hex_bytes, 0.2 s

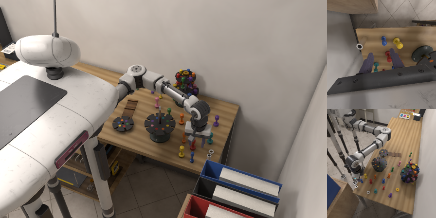R 154 1123 982, 0 100 6, -98 -1 20, 46. Base. Camera 1256, 0 68 73, 100 0 0

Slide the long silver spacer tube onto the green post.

8B75E382780088A784952800800800
